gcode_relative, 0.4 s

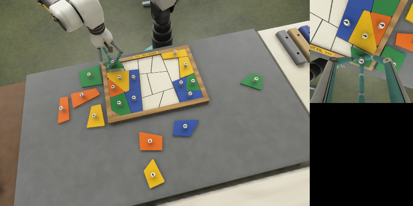R 217 -468 54, 0 0 -100, -52 -85 0, 10, tips 0 -12 198, 9 7 198, -9 7 198. Base. Camera 743 -565 700, -33 20 -92, 59 81 -4

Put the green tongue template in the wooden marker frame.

G91 G1 X0.0 Y-0.3 Z-4.1 A0.0 B0.0 C0.0 S0.0
